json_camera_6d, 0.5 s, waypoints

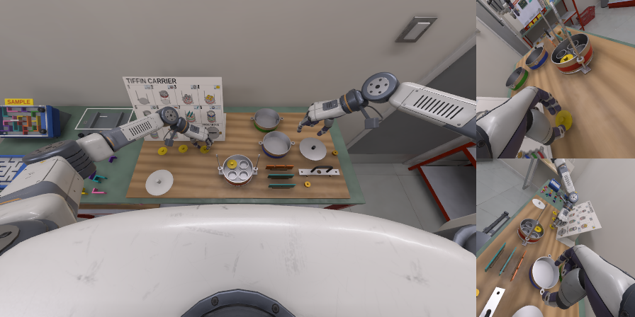R 268 -102 594, -1 45 89, -98 -19 9, 38, tips 15 10 124, 15 84 126, 6 43 74, -10 40 66, -21 39 60. L -172 -60 782, 0 45 89, -100 1 0, 28, tips 15 -25 124, 23 -68 126, 6 -68 125, -10 -40 65, -22 -39 59. Base. Head 0 63. Camera 718, 0 -45 -89
{"right": {"position": [0.268, -0.102, 0.594], "rotation": [-0.206, 0.872, -0.444, -0.979, -0.186, 0.089], "gripper": 0.038, "thumb": [0.015, 0.010, 0.124], "index": [0.015, 0.084, 0.126], "middle": [0.006, 0.043, 0.074], "ring": [-0.010, 0.040, 0.066], "little": [-0.021, 0.039, 0.060]}, "left": {"position": [-0.172, -0.060, 0.782], "rotation": [0.009, 0.891, -0.454, -1.000, 0.010, -0.001], "gripper": 0.028, "thumb": [0.015, -0.025, 0.124], "index": [0.023, -0.068, 0.126], "middle": [0.006, -0.068, 0.125], "ring": [-0.010, -0.040, 0.065], "little": [-0.022, -0.039, 0.059]}, "base": [0.000, 0.000, 0.000], "head": [0.001, 1.101]}

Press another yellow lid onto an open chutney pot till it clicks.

{"right": {"position": [0.268, -0.102, 0.594], "rotation": [-0.206, 0.872, -0.444, -0.979, -0.186, 0.089], "gripper": 0.038, "thumb": [0.015, 0.010, 0.124], "index": [0.015, 0.084, 0.126], "middle": [0.006, 0.043, 0.074], "ring": [-0.010, 0.040, 0.066], "little": [-0.021, 0.039, 0.059]}, "left": {"position": [-0.170, -0.053, 0.795], "rotation": [0.001, 0.891, -0.453, -1.000, -0.001, -0.005], "gripper": 0.008, "thumb": [0.015, -0.035, 0.124], "index": [0.024, -0.056, 0.126], "middle": [0.006, -0.058, 0.125], "ring": [-0.010, -0.040, 0.066], "little": [-0.021, -0.039, 0.059]}, "base": [0.000, 0.000, 0.000], "head": [0.002, 1.100]}
